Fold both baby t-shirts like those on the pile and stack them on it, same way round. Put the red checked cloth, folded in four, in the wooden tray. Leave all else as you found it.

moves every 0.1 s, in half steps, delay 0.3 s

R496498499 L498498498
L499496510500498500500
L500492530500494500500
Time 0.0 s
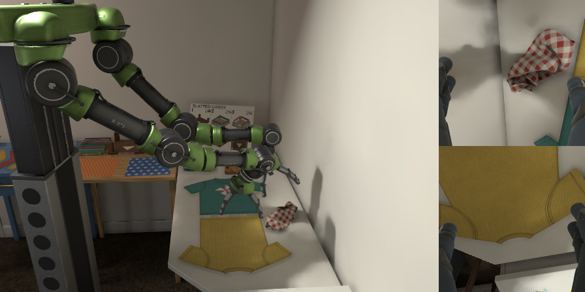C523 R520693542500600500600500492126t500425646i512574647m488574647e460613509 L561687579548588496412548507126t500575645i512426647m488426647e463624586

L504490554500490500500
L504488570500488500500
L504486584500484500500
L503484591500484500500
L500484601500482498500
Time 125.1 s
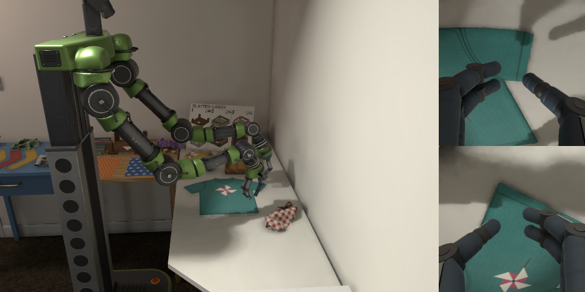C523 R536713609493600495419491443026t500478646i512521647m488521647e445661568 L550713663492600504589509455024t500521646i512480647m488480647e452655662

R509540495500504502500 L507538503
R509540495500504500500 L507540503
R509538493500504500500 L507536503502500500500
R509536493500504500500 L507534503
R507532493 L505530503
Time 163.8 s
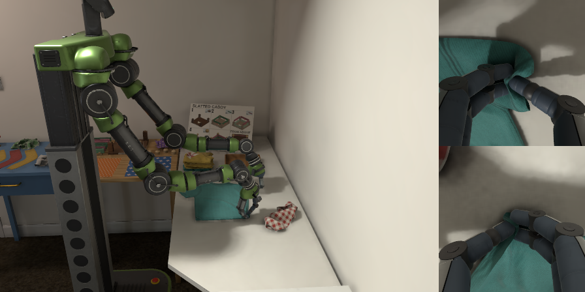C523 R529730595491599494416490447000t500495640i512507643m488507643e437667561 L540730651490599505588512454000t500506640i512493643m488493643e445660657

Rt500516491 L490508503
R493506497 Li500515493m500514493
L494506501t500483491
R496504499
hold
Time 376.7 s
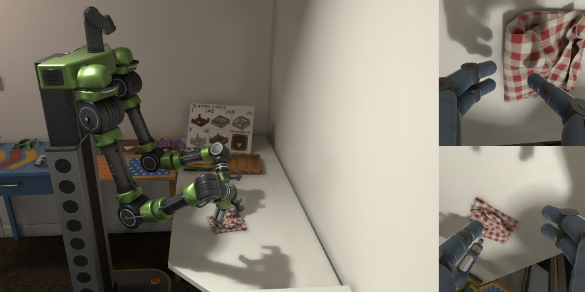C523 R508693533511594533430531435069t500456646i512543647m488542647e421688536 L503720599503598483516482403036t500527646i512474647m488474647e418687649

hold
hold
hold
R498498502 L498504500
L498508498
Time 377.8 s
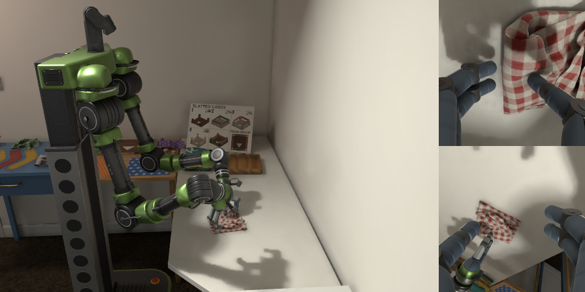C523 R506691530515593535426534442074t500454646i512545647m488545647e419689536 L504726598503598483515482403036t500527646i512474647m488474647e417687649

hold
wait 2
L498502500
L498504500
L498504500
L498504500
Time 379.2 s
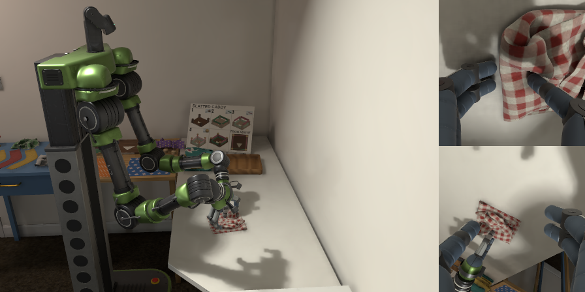C523 R506691530515593535426534442074t500454646i512545647m488545647e419688536 L504729598503599483516483403035t500527646i512475646m488474646e417687649

L500502498498500500500t500494498i500504499m500504499
L499502496496500501500t500488496i500509498m500509498
L499502494494500501500t500481493i500514496m500514496
L499500496494500499500t500482493i500514496m500514496
L499500496494500499500t500480491i500517494m500517494
L499502496494500499500t500487495i500513496m500513496
L499504494t500494500i500508499m500507499
L499504494496500499500t500495500i500506499
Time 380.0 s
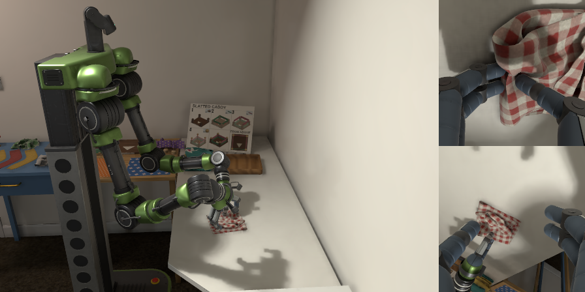C523 R506691530515593535426534442074t500454646i512545647m488545647e419689536 L504729597503598481516481403006t500510639i512487643m488487643e417688649

L499506494496500499500t500496500i500505499m500505499
L499506496496500499500t500499501i500504500m500503500
Lt500502502i500501500m500501500
L498504500498500500500t500504503i500500501m500500501
Lt500504503i500499501m500499502
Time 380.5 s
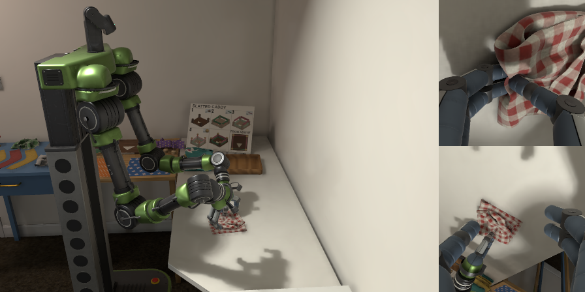C523 R506691530515593535426534442074t500454646i512545647m488545647e419689536 L504730595503597478515477404000t500505640i512491644m488491643e417688649

Lt500504503i500498502m500498502
Lt500504502i500497502m500497502
hold
Lt500502501
hold
Lt500501501
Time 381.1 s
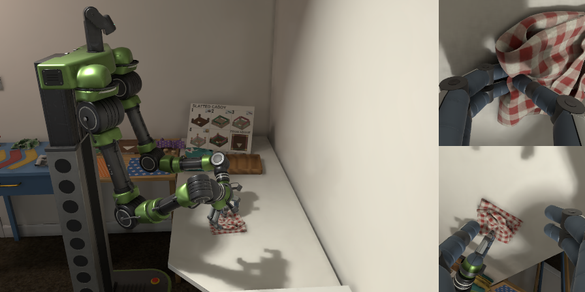C523 R506691530515593535426534442074t500454646i512545647m488545647e419689536 L504730595504597476515476404002t500510644i512491645m488491644e417688650

Lt500502501
Lt500500501i500499501m500499502
Lt500496498i500502499m500501500
L498502500t500489495i500507497m500506498
Lt500485492i500511495m500509496
Lt500485492i500512495m500511495
L496502501t500480489i500516493m500516493
Lt500479488i500516492m500516492
hold
L498502500i500516492m500516492
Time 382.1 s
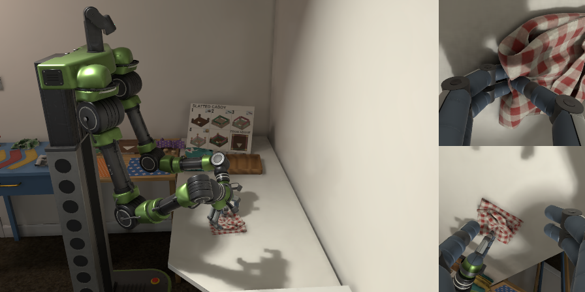C523 R506691530515593535426534442074t500454646i512545647m488545647e419689536 L504730595503597476515476404000t500507642i512494644m488493644e417688650

hold
L498504500
hold
hold
L498502500
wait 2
L498494500
L498486500
L498476498
L498468498
L498462498
L498458498502498500500
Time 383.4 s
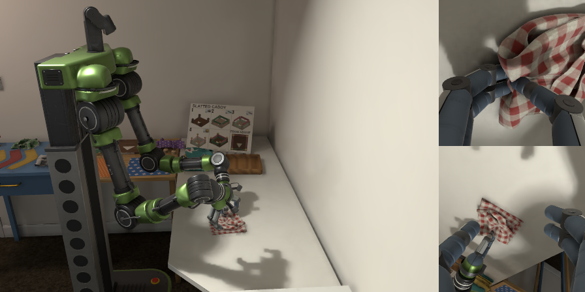C523 R506691530515593535426534442074t500454646i512545647m488545647e419689536 L504729595503597476515476404000t500506642i512494644m488493644e417688649

L499454496
L499452494504496499500
L501452494504496501500
L501454494504496501500
L501456494504498501500
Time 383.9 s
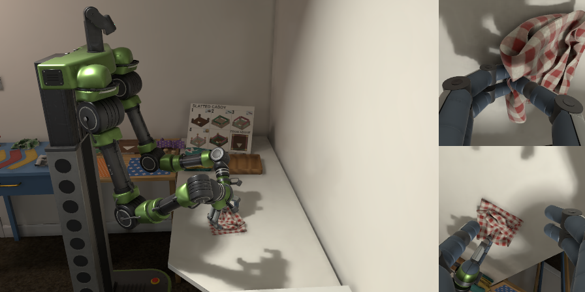C523 R506691530515593535426534442074t500454646i512545647m488545647e419689536 L504722594504597477516477404000t500506642i512494644m488493644e418687649

L499460492504498501500
L499466494504498499500
L499472494
hold
L500490498
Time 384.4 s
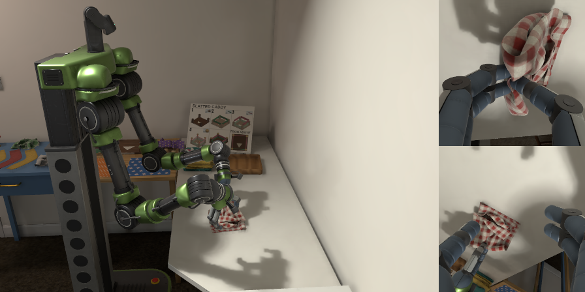C523 R506691530515593535426534442074t500454646i512545647m488545647e419689536 L505713593503598480518480404000t500506642i512494644m488493644e421686647

hold
hold
L498498502
hold
hold
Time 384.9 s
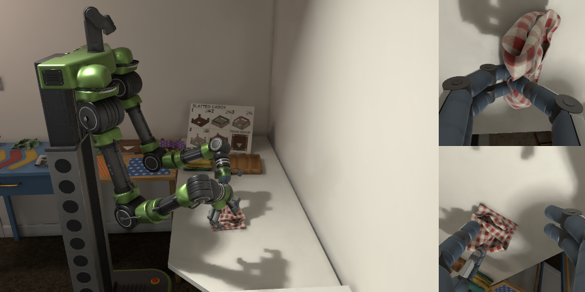C523 R506691530515593535426534442074t500454646i512545647m488545647e419689536 L505710592504598481519481404000t500506642i512494644m488493644e422686646

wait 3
L499488504502498502500
L499476504504496501500
L501462506506494501500
L501454506506494501500
L503446508508494501500
L505440509508492501500
L506436513508490503500
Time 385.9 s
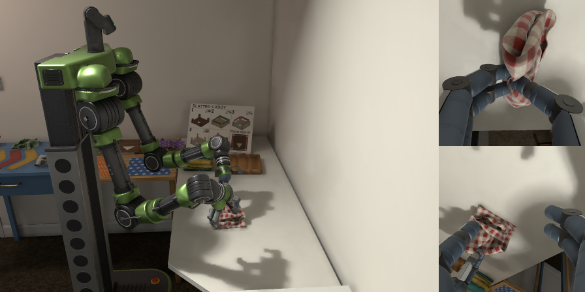C523 R506691530515593535426534442074t500454646i512545647m488545647e419689536 L505707592503598483521483404000t500506642i512494644m488493644e423685646

L506434515508488503500
L505436520507488503500
L505438523506488501500
L506444525506488501500
L506448525506490501500
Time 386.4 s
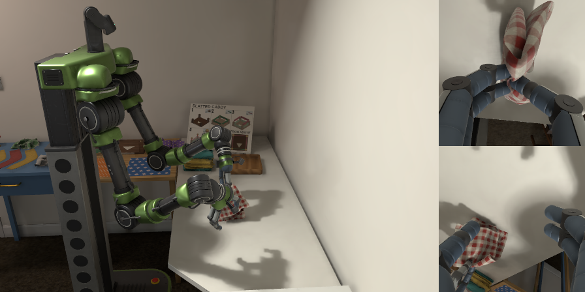C523 R506691530515593535426534442074t500454646i512545647m488545647e419689536 L506696594503599489527488404000t500506642i512494644m488493644e428683644

L505456523504490501500
L505464521504492501500
L502476516
hold
hold
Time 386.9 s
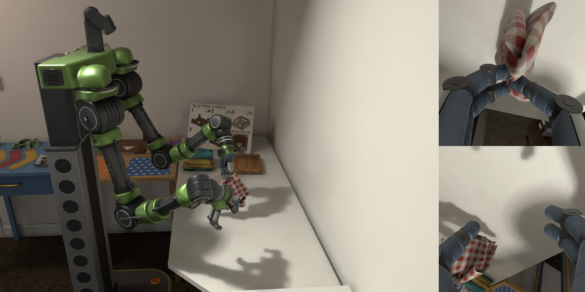C523 R506691530515593535426534442074t500454646i512545647m488545647e419689536 L508685599503600493534492406000t500506642i512494644m488493644e433680642

hold
hold
hold
hold
hold
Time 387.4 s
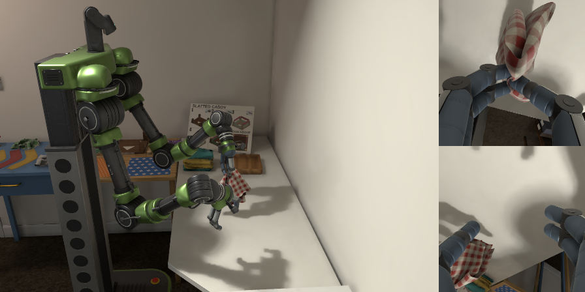C523 R506691530515593535426534442074t500454646i512545647m488545647e419689536 L508682600502600494536494407000t500506642i512494644m488493644e435679642

hold
hold
hold
hold
hold
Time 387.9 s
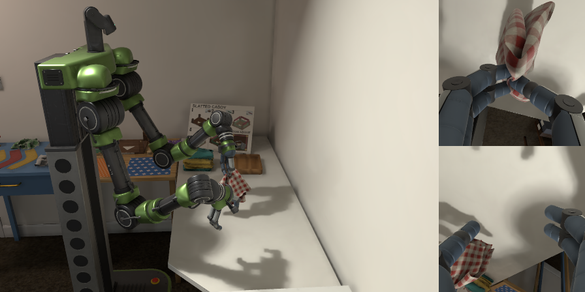C523 R506691530515593535426534442074t500454646i512545647m488545647e419689536 L508682600502600494536494407000t500506642i512494644m488493644e435679642

hold
hold
hold
hold
hold
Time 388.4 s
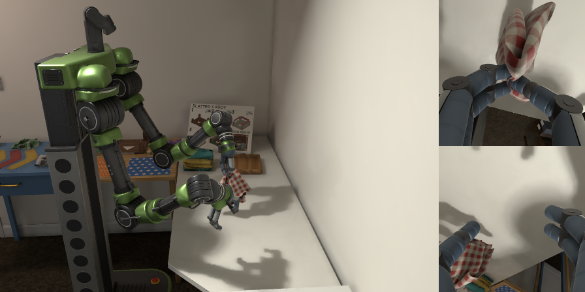C523 R506691530515593535426534442074t500454646i512545647m488545647e419689536 L508682600502600494536494407000t500506642i512494644m488493644e435679642

hold
hold
L496514503498506500500
L494530503498514498500
L493542507498518498500
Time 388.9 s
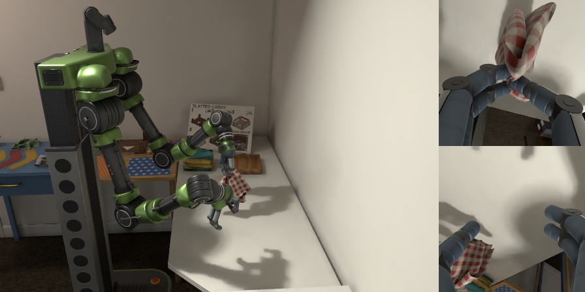C523 R506691530515593535426534442074t500454646i512545647m488545647e419689536 L508682600502600494536494407000t500506642i512494644m488493644e435679642

L491546509498520498500
L491544509496520499500
L490542512496522499500
L490540516496520499500
L491538520496518499500
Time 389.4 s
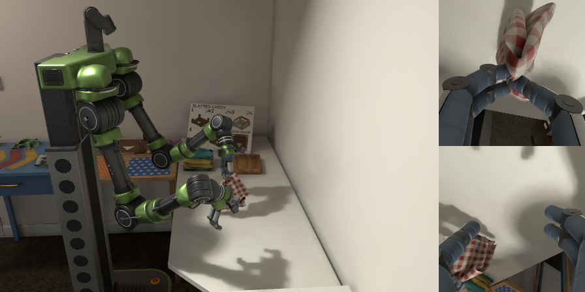C523 R506691530515593535426534442074t500454646i512545647m488545647e419689536 L508688601502600493528493404000t500506642i512494644m488493644e433681644

L491536525494516499500
L490536532494514499500
L491536538494512499500
L492540542494508499500
L494542543494506501500
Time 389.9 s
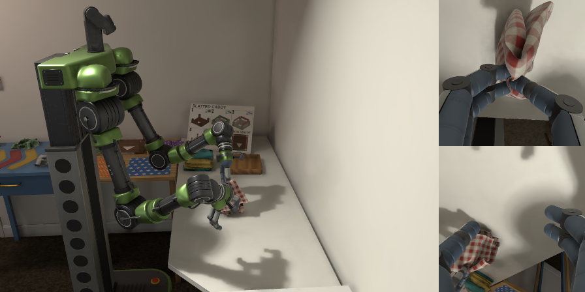C523 R506691530515593535426534442074t500454646i512545647m488545647e419689536 L506696604502599490515490402000t500506642i512494644m488493644e429683647

L495542547494504501500
L495542551494504499500
L495542551494504499500
L495544553494504499500
L493546553494502499500
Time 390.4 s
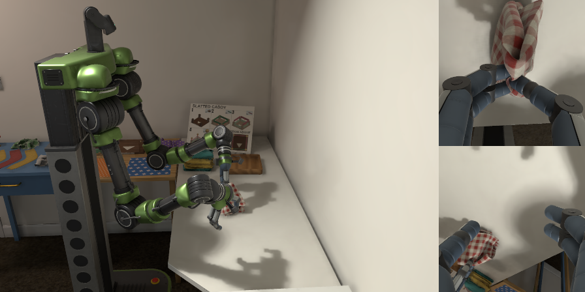C523 R506691530515593535426534442074t500454646i512545647m488545647e419689536 L505704612501599485509485402000t500506642i512494644m488493644e424685651

L496548555494500499500
L493548553
L495544551494500499500
L497540547
L496536541496500501500
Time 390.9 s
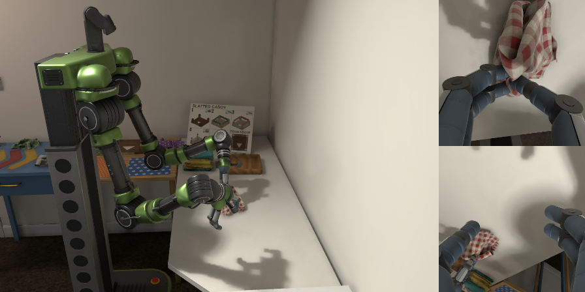C523 R506691530515593535426534442074t500454646i512545647m488545647e419689536 L504713622502598481507481402000t500506642i512494644m488493644e420687655

L497532535496500501500
L496530531
L496526529
L497524525
L497520523
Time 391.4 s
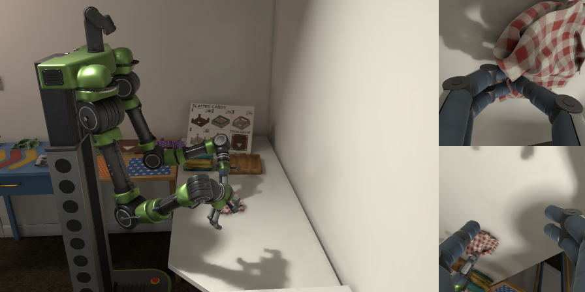C523 R506691530515593535426534442074t500454646i512545647m488545647e419689536 L504722631502597477507477403000t500506642i512494644m488493644e417688658

L499518518
L498514514498500500500
L497508510
hold
L498502502
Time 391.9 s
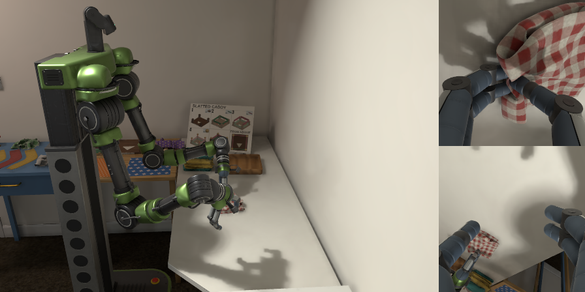C523 R506691530515593535426534442074t500454646i512545647m488545647e419689536 L504727636501597476507476403000t500506642i512494644m488493644e416688659

hold
hold
hold
L498498500
hold
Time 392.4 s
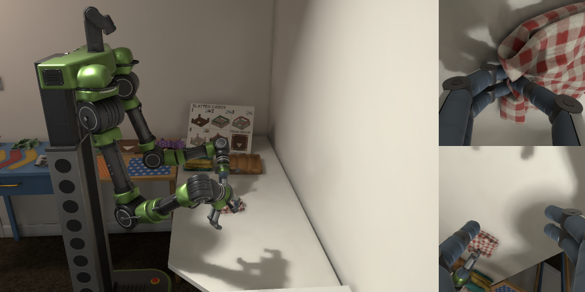C523 R506691530515593535426534442074t500454646i512545647m488545647e419689536 L504728637501597475507475403000t500506642i512494644m488493644e416688660

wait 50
L498484500502500500500
L498470500504498499500
L500458500
L500452500504498499500
L500450502504498499500
L501448504506498499500
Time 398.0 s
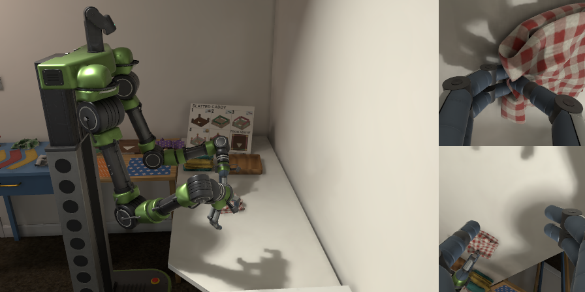C523 R506691530515593535426534442074t500454646i512545647m488545647e419689536 L504726637502597477507477403000t500506642i512494644m488493644e416688660

L501446506
L499444506506498501500
L501440508504496501500
L503436510504494501500
L506432515504490501500
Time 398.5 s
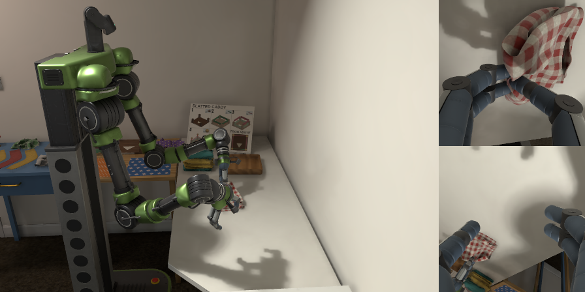C523 R506691530515593535426534442074t500454646i512545647m488545647e419689536 L504716638502598480508480402000t500506642i512494644m488493644e418688659

L509428521504490501500
L510426527504490501500
L514428530504490499500
L515434532504488499500
L517442532504488499500
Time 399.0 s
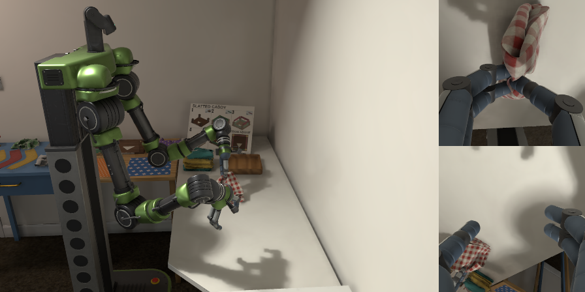C523 R506691530515593535426534442074t500454646i512545647m488545647e419689536 L505702640502599483514483402000t500506642i512494644m488493644e422686660

L517450536504482501500
L519456538502478500500
L520462544502472500500
L523464547500472500500
L525468551500470500500
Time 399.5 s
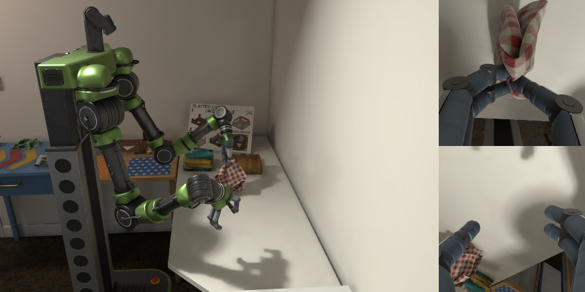C523 R506691530515593535426534442074t500454646i512545647m488545647e419689536 L509690647503599486523486404000t500506642i512494644m488493644e430683662

L530468554500470500500
L530472556500470500500
L533474560500470500500
L533478562502470498500
L533480562502470498500
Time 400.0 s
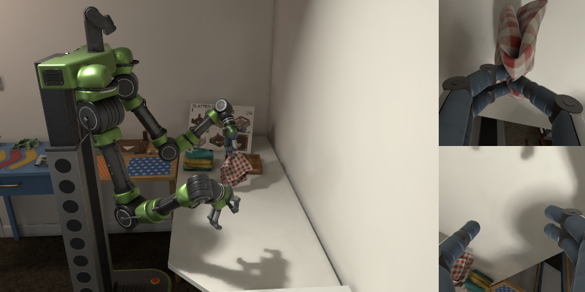C523 R506691530515593535426534442074t500454646i512545647m488545647e419689536 L515684657506599487542486410000t500506642i512494644m488493644e434681666

L535484564502470500500
L535488564500470500500
L536494566500470500500
L538496567500468500500
L538498571502468500500
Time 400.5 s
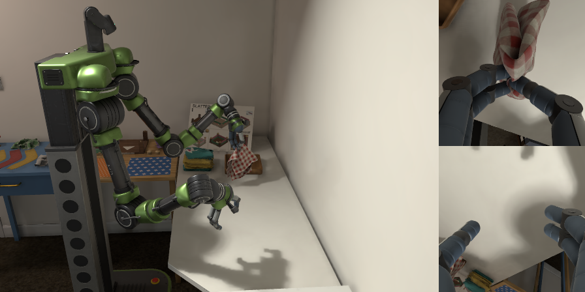C523 R506691530515593535426534442074t500454646i512545647m488545647e419689536 L522680669508599489559486421000t500506642i512494644m488493644e438678670

L541498577502468500500
L544498579502470500500
L546498580502470500500
L546498580500470500500
L544496581500468500500
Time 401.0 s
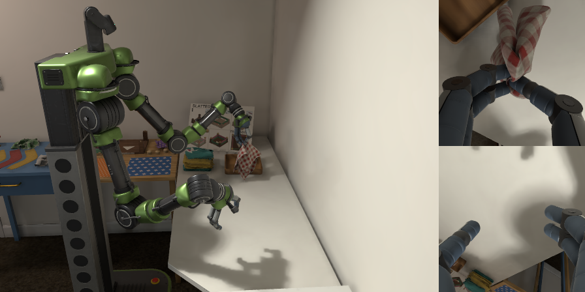C523 R506691530515593535426534442074t500454646i512545647m488545647e419689536 L530679683510599491575487436000t500506642i512494644m488493644e442674675

L542498579502468500500
L539496575502468500500
L536498570502468500500
L533498564502470500500
L529498559502474500500
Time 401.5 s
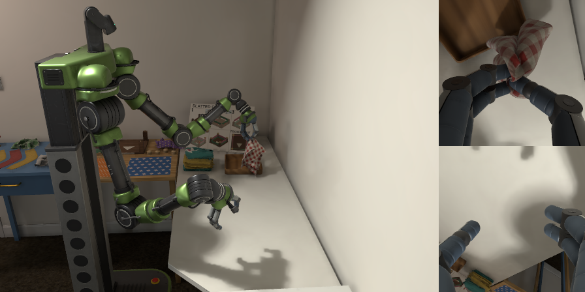C523 R506691530515593534426534442074t500454646i512545647m488545647e419689536 L540679700511599494588488453000t500506642i512494644m488493644e448668681

L526500555502478500500
L523502551500482500500
L521504548500484500500
L520506544500484500500
L518508542502484500500
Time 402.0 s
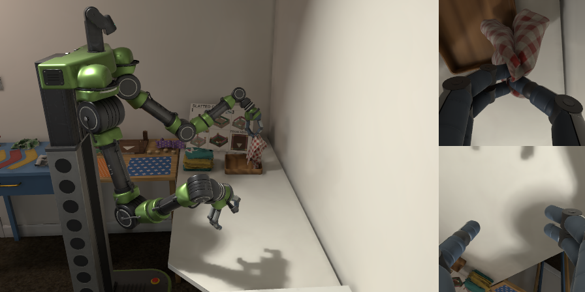C523 R506691530515593534426533442074t500454646i512545647m488545647e419689536 L546679713511599496595488471000t500506642i512494644m488493644e452663686

L518510540502484500500
L516510538502484500500
L513512535500484500500
L510510531500484500500
L507508519500488500500
